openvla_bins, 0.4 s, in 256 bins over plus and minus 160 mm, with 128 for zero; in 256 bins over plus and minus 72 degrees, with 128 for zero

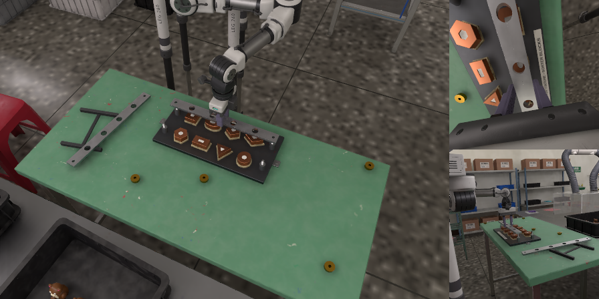R -6 -106 1236, 0 58 81, 42 -74 53, 35. Base. Camera 1023, 0 -58 -81

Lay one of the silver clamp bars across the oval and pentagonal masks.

129 132 133 127 128 128 3 128 128 128
